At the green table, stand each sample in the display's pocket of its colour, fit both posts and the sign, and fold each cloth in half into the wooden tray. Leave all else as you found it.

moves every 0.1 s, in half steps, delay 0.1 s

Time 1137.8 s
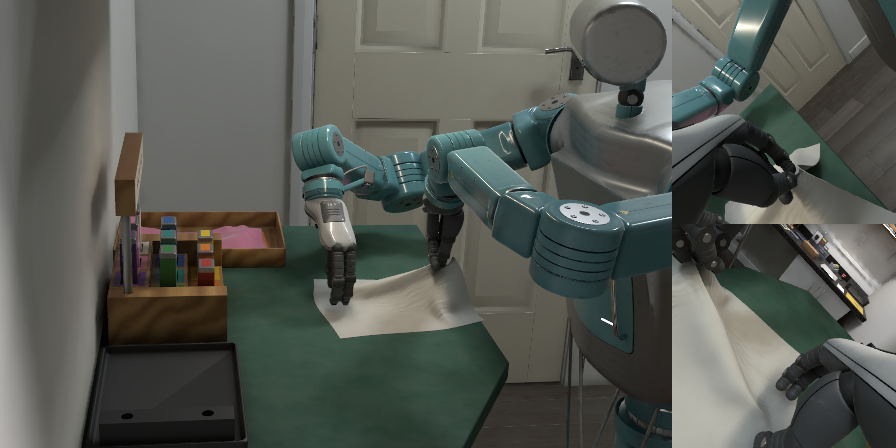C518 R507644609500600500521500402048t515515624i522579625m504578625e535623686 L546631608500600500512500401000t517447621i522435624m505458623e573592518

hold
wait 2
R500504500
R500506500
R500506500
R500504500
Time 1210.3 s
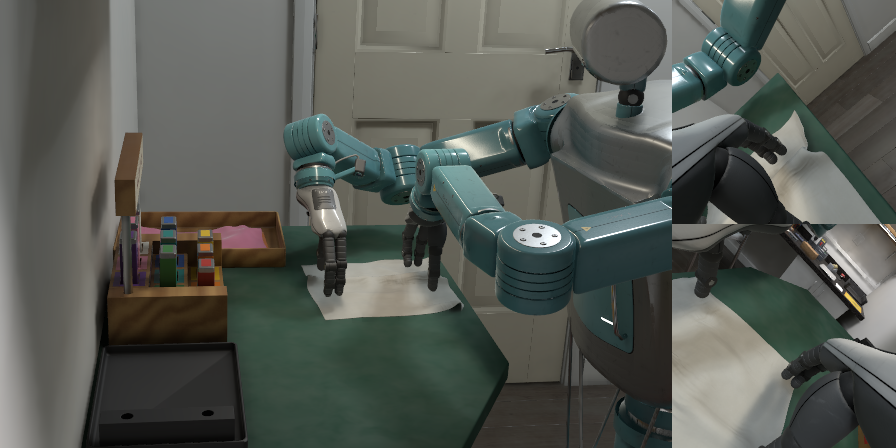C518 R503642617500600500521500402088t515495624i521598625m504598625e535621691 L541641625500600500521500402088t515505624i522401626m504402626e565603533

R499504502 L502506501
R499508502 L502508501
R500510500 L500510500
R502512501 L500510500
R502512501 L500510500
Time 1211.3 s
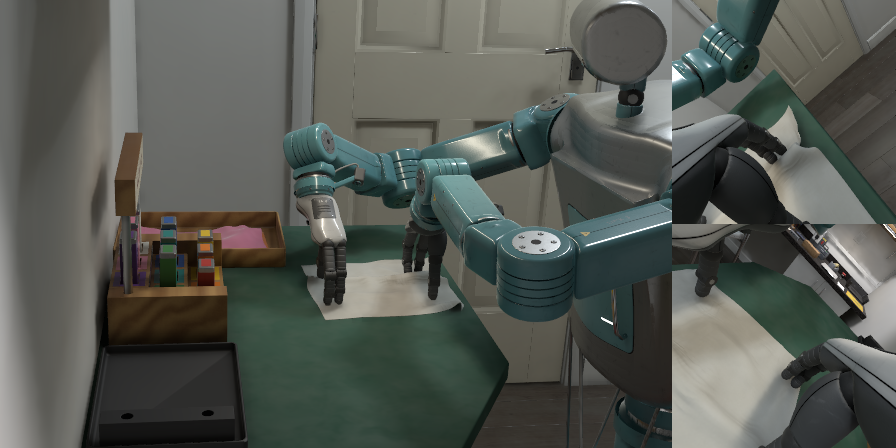C518 R503646618500600500521500402088t515495624i521598625m504598625e536623692 L542645625500600500521500402088t515505624i522401626m504402626e566605533

hold
R500502500 L500502500
R500504500 L500504500
R500506500 L500506500
R500508500 L500506500
hold
R499508502 L500504500
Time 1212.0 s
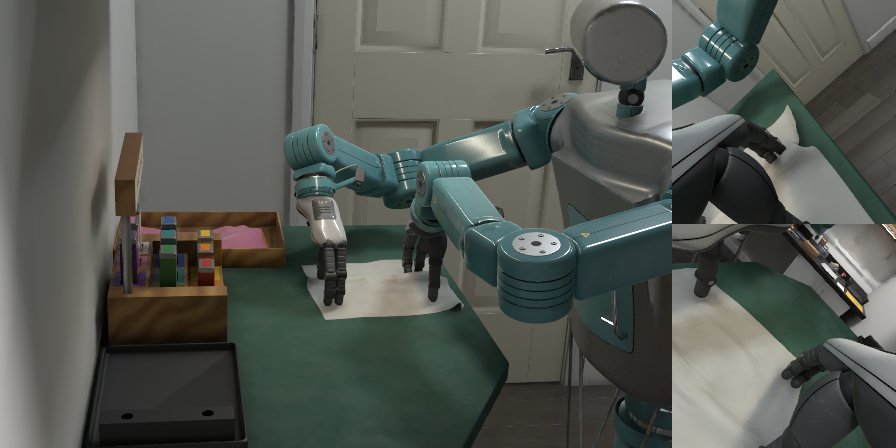C518 R503646618500600499521499402088t515495624i521598625m504598625e536623692 L542646625500600500521500402088t515505624i522401626m504402626e566606533

L500506500
hold
Lm500499500
hold
L501506498
hold
Rm500501501 Lm500499500
hold
Rt501501500i500499500m500500501 Lm501500500
Rt500505500i500495500m500495500 Lt500495500i500504500m500505500
Ri500495500 Lm500506500
Rt500506500i500495500 L500506500i500504500
Rt500506500i500496500m500495500 Lt500494500i500504500m500506501
Rm500494500 Li500504500m500506501
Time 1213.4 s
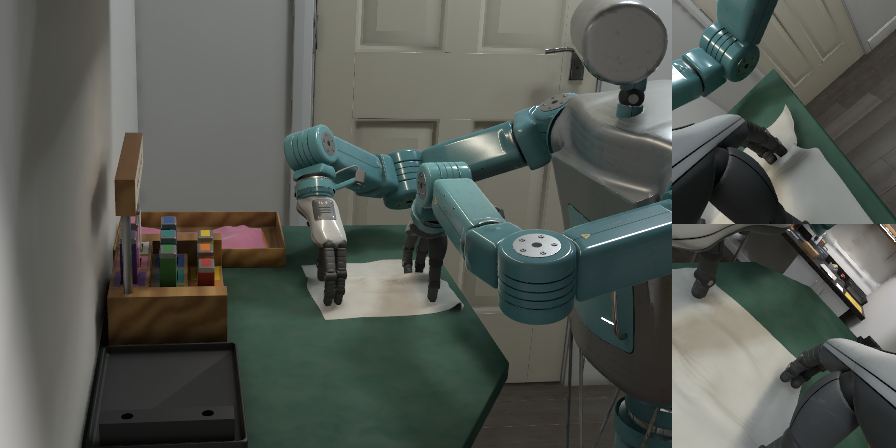C518 R503646618500600499521499402082t515499624i521593625m504598625e537624692 L542646625499600501521501402082t515502624i521405626m504403625e566606533

Rt500503500i500499500m500499500 L499508497i500504500
Rt500511501i500494501m500496501
Rt501519500i500489500m500493500 Lt500493500i500502500m500503500
Rt501523500i500487500m500491501 L499506497t501485500i499507500m500506500
Rt501521499i500489499m500491500 Lt501477500i499512500m500509500
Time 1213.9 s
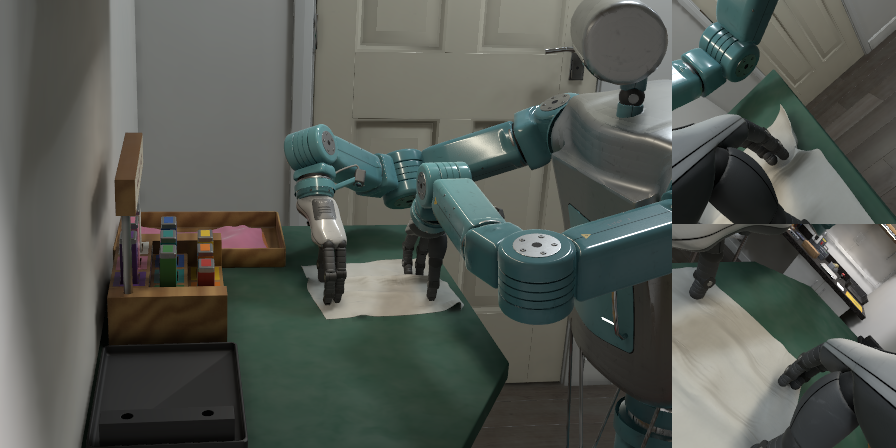C518 R503646618500600499521500402067t515507624i521584626m504594625e536623692 L542646625499600501521501402076t515498624i521410625m504404625e566606533

Rt501515499i500492499m500492500 Lt501478499i499513500m500510500
R501508498t501509499m500492500 L501508498t501485499i500509500m500507500
Rt500504499m500492500 L500508500t501492499i500506499m500505500
Rt500502500 Lt500498500i501506499m500505500
Rm500494500 Lt500501500
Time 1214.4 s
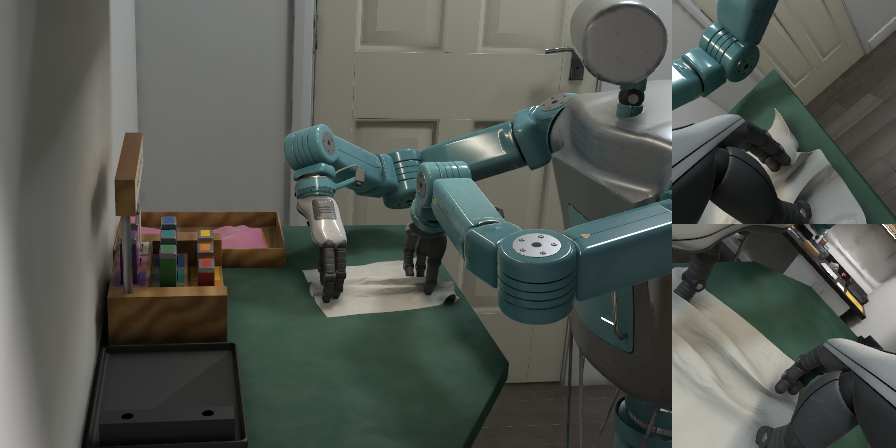C518 R503646617500600499521499402045t515521624i521574625m504586625e536623692 L542646625500600501521501402046t516478624i520420625m504415625e566606533

Rt500499500i500501500 L501506498m500505500
Lt500502500
Li500499500
Rt500498500 Lt500502501i500499501
Lt500503501m500503500
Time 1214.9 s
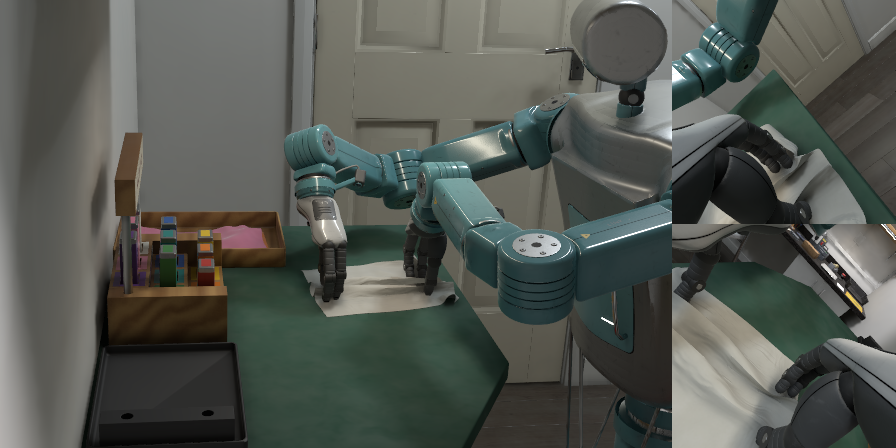C518 R504646617500600499521499402044t515520624i521575625m504584625e536623692 L542646625499600501521501402044t516479623i521424625m504416625e566606533

Ri500500501
Lt500502500m500502500
Li500501500
Rt500498501
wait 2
Rt500498500m500498500
hold
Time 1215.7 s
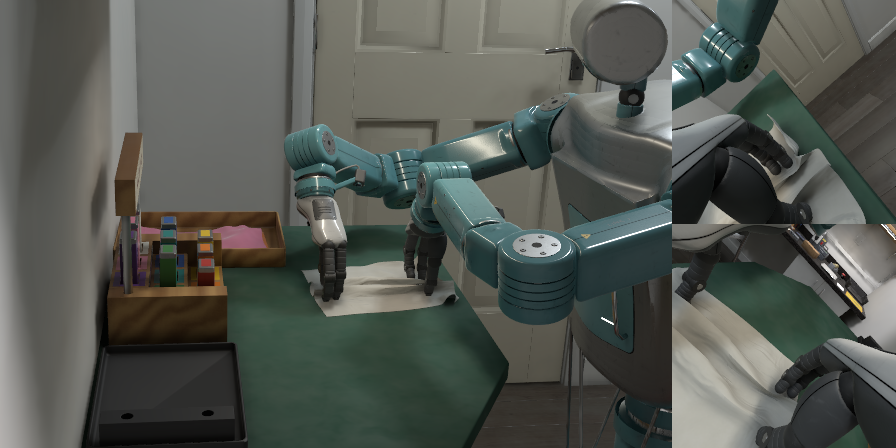C518 R504646617500600499521499402043t515520624i521575626m504582625e536623692 L542646625500600501521501402043t515480624i521424625m504420625e566606533

R499502502 L499502497
R498498504 L499496497
R499490502 L499488497
R500480500 L500480500t500508501i500494500m500498500
R500478500t500497500i500502500m500497500 L501478503t500514501i500488500m500492500
R500486500t500492500i500508500m500503500 L501486503t500515500i500487500m500490500
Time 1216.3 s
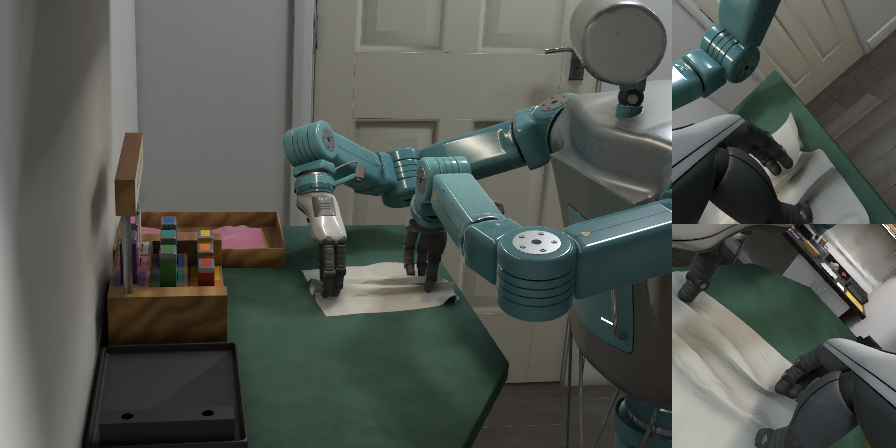C518 R503644618500600500521500402044t515519624i521575626m504581625e536622692 L542644625500600500521500402045t515482624i521423626m504420625e566605533

Rt500487500i500513500m500509500 L500496500
Rt500488500i500512499m500510500
R500500500m500507500 L500500500
Ri500503500
hold
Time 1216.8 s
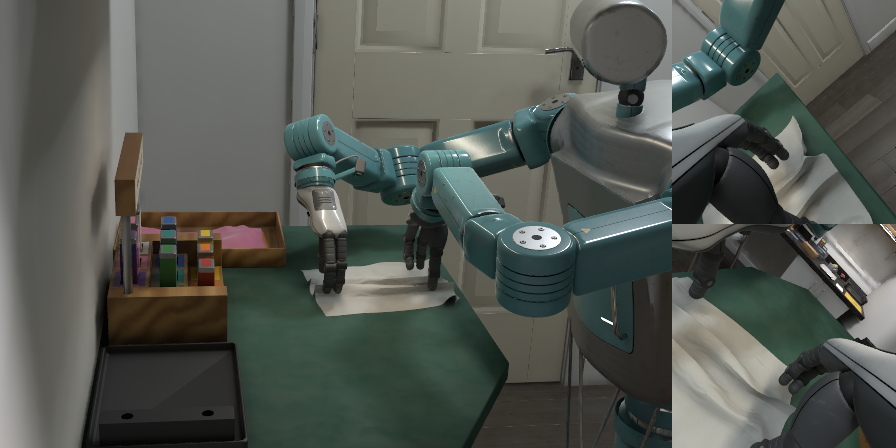C518 R503642618500600500521500402069t515505624i521589625m504589625e536621692 L542642625500600500521500402071t515496624i521410626m504410625e565604533

R500500500t500505500i500496500m500498500 L500498500t500496500i500502500m500502500
R501488503t500511500i500490500m500492500 L498488504t500490500i500507500m500508500
R504474506t500514500i500488500m500488500 L495476507502502501500t500486500i500511500m500512500
R505476509t500512500i500488500m500488500 L493478510t500488500i500511500m500512500
R504486511499502502500t500510500i500488500m500488500 L493488510500502500500t500489500i500512500m500512500
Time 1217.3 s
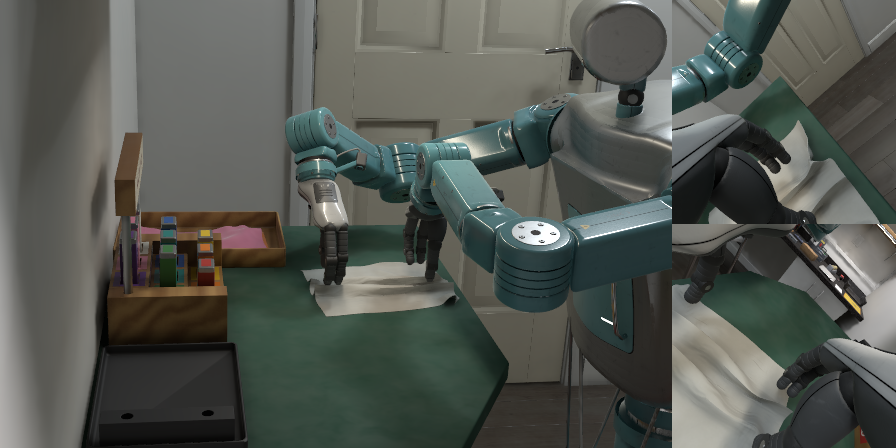C518 R504639619500600500521500402050t515515624i521579625m504581625e535620692 L541638626499600501520501402052t515486624i521419626m504419625e565603534

R502496512500502500500t500498500i500499500m500499500 L492496508498504499500t500491500i500511500m500511500
R502500510t501505499i500496499m500498499 L492498508t500498500i500503500m500501500
R503500508t500501500i500496500m500496500 L495500507t500502500i500502500m500501500
R503500508t500503500i500496500m500495500 L496500505t500498500i500502500m500502500
Rt500503501i500497501m500496501 L497502503t500495499i500505499m500503499
